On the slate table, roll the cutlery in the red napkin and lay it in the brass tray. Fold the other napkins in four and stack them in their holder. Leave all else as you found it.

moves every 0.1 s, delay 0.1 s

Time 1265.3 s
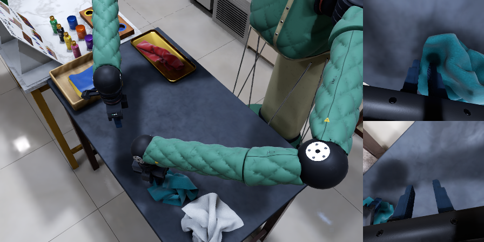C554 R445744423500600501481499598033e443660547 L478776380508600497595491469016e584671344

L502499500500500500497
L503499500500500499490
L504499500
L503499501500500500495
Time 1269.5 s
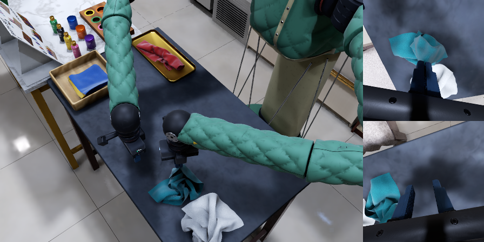C554 R463752390500600501443500582033e456668512 L501738378499600500597501522001e618654334

R513508478500494500500 L519489501500491500500
R509506485499496500500 L514492501500493500500
R506503491499498501500 L509495501500495500500
L504497502
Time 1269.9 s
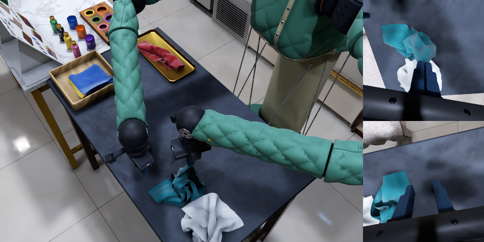C554 R467756381500600500437500577033e460671504 L508735377500600500594501534001e624654333

hold
hold
hold
R503500499
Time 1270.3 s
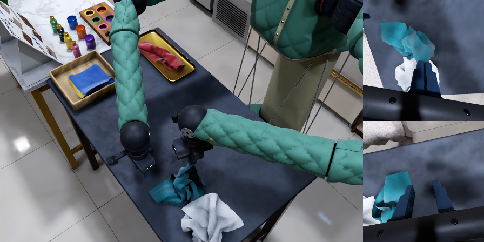C554 R468756380500600500436500577033e460671504 L509735377500600500594500535001e625654333

R505503497
R509507493499501499500
R512511490499502499500
R514515488499503499500
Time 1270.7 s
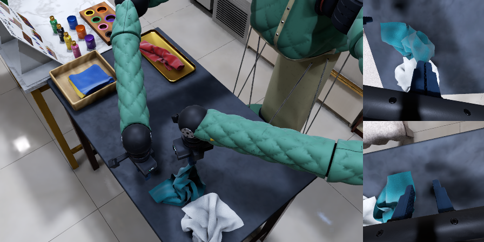C554 R470759378501600500437501578033e463674501 L509735377500600500594500535001e625654333

R514518488499503500500
R513523489499503500500
R510523493
R505518497
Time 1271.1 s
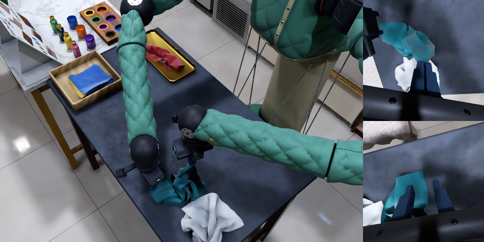C554 R476768372501600499440501580033e467680496 L509735377500600500594500535001e625654333

R503512500
R500508501
R500508502
R500507502
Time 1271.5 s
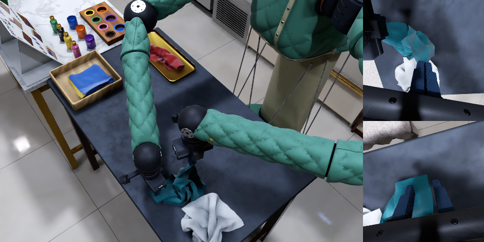C554 R476774371501600499440502580033e469683495 L509735377500600500594500535001e625654333

R501506501
R501503501
R501502501
R500500502
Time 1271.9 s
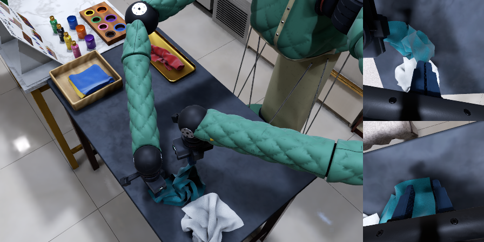C554 R477776371501600499440502580033e469684494 L509735377500600500594500535001e625654333

hold
hold
hold
R501500501499501499500
R501500501498501499497
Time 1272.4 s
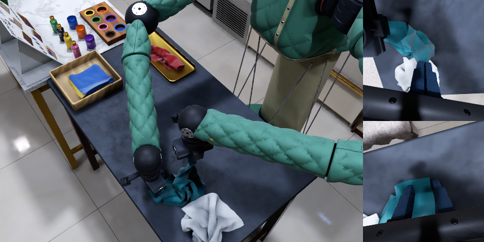C554 R477776371501600498441502580033e469684495 L509735377500600500594500535001e625654333

R501500501
R501500500499500500496
R501500500500500500493
R501500500500500500493
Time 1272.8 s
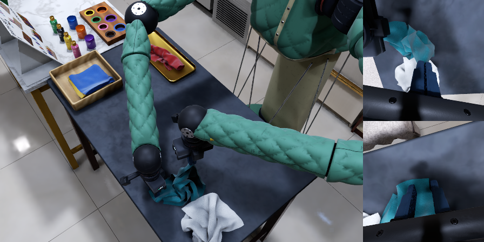C554 R477776371503600496441505581023e469685495 L509735377500600500594500535001e625654333

R502500500
R502500500499500500497
R502500499
R502500500499500499497
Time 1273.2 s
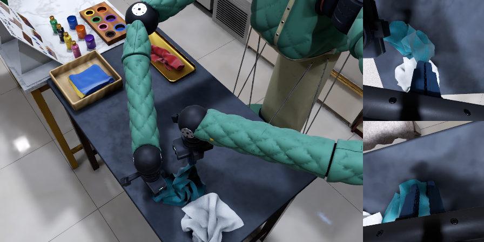C554 R477776370503600496441505581016e469685495 L509735377500600500594500535001e625654333

R502500499
R501500500500500500496
R502499499
R502499499500500501495
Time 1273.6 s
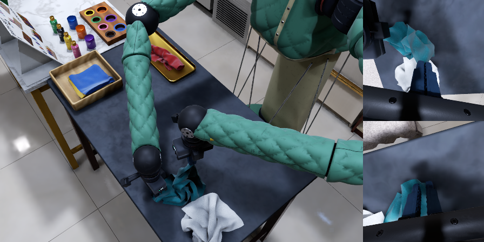C554 R478776370504600495441506581011e469685494 L509735377500600500594500535001e625654333

R503499499500500500495
R502500499
R502499499
hold
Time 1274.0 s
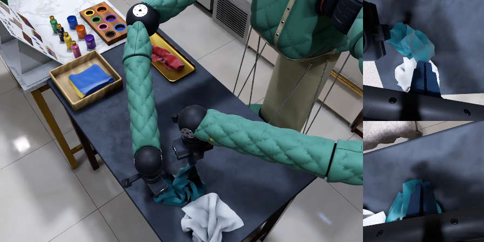C554 R478776369504600496441506581003e470685493 L509735377500600500594500535001e625654333

hold
R501498501
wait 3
R501496502
R501493503500501501500 L500497501
R500488504501502501500 L500495502500499500500
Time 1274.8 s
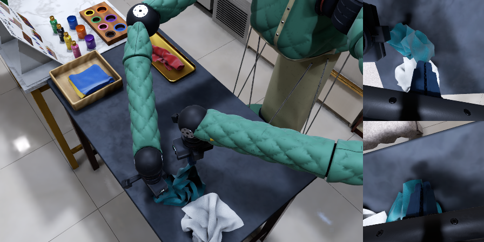C554 R479776369504600496441506581003e470685494 L509735377500600500594500535001e625654333

R500483504502503501500 L501494502
R500479506502503502500 L501493502500499500500
R500477507502504502500 L501492503500499500500
R498477509502505501500 L501492504500498500500
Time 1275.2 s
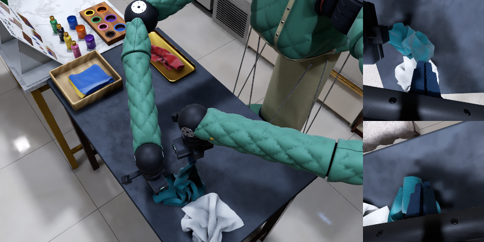C554 R479769370501600498445502583003e468679494 L509733377500600500593500537001e625653333

R499477509502506501500 L501492503
R498475511501506501500e498488499 L501490503500499500500e495496501
R499473511500507500500e496487503 L501489504500498500500
R497468515500509500500 L501486505
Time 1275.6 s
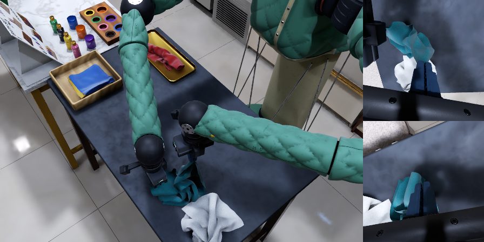C554 R478760374500600500452500588003e464672498 L509730378500600500592500538001e625651333

R496464518500511500500 L502484506500498500500
R495463520501512500500 L502482506500497500500
R494464521501512499500 L502482507500497500500
R494465521500512499500 L502483507500497499500
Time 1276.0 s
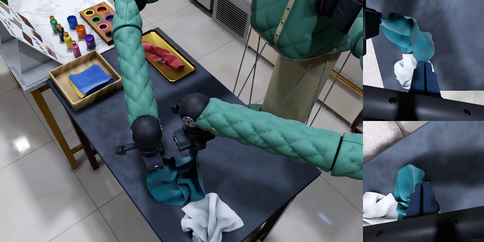C554 R476745381500600500467500594002e459664506 L510723380500600500591500542001e626649333

R492465522500513500500 L503482507
R493465524500513500500 L503482508500498500500
R494466525500513500500 L504482509499497500500
R494466527500514500500 L504482510499497500500e495492501
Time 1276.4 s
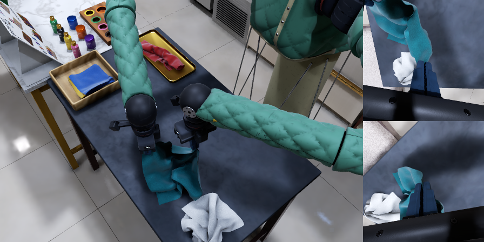C554 R473731390500600500485500599002e453655516 L511717383500600500589500545001e626647333

R494468527501515500500 L504482510500497500500
R494469529501515499500 L504483511500497500500
R495472531500516499500 L505484512500497500500
R496474534500517500500 L505485515500497500500
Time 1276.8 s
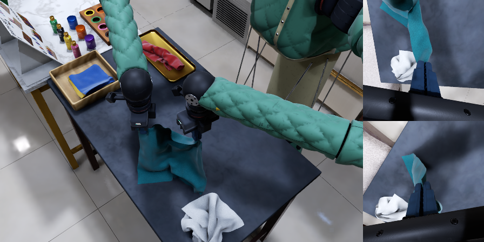C554 R470719401500600500507500600002e449649528 L513710387500600500587500549001e627643333

R500475538500517500500 L507486518500497500500
R504476540500517500500 L509487521500497500500
R507478540501517500500e494488528 L510488522500497500500
R509481542501516499500e494490531 L511489524500497500500
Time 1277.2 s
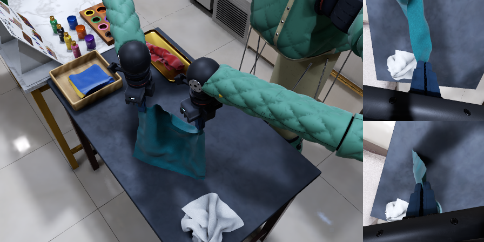C554 R471709417500600499531501595003e445642543 L516705394500600500585500553001e626641334

R511483542500515499500e495491531 L511490525
R512485543500515500500e495495533 L511491526500498500500
R513487543501515500500e496497531 L510492526500497499500
R513491542501513499500e497498530 L510495525
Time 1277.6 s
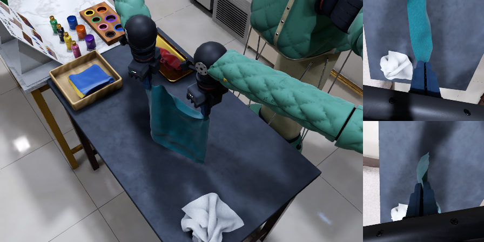C554 R475702434500600499552501586003e443638558 L520701404500600499583501555001e624639334

R514495542500513499500e498498531 L510497524501498500500
R514497539500511500500 L509497523500498500500
R515497536501510500500 L508497522500498500500
R515497536501509500500 L507498522
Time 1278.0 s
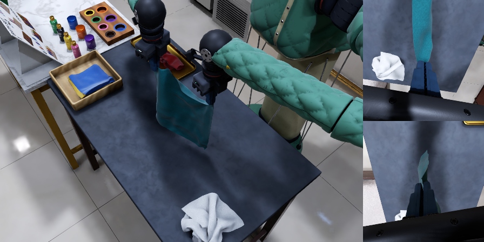C554 R481701450500600499566501575003e443636572 L524700413500600500582500558001e621638335

R516498536500509499500 L508498522500499500500
R516498536500508499500 L508498522500498500500e486496503
R517498535500507500500 L507498522
R516498532500506500500 L506498520
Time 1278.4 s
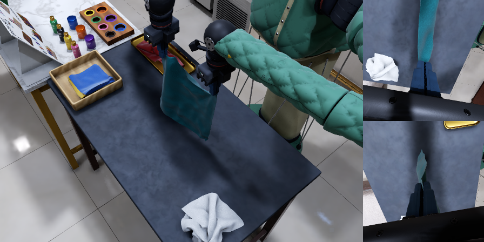C554 R487700465500600500575500566003e443636584 L527700422500600500580500560001e617636335

R514498527501505499500 L505498517
R510499519501503499500 L504499512500499500500
R507499512500502500500 L503499508
hold
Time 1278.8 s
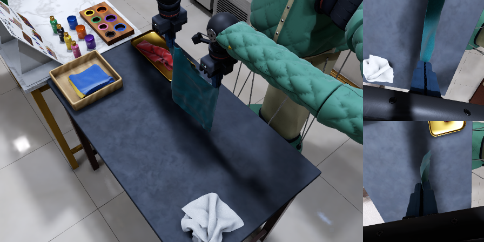C554 R493700475500600500579500561003e444636591 L529700428500600500580500560001e614636336

R502498502
hold
hold
hold
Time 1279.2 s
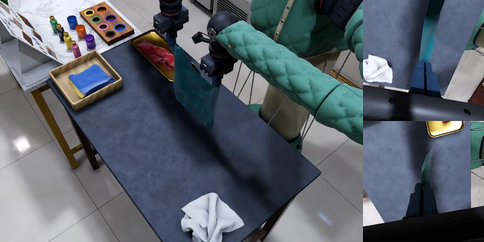C554 R493700475500600500580500561003e444636591 L529700428500600500580500560001e614636336

hold
hold
R501500501
hold
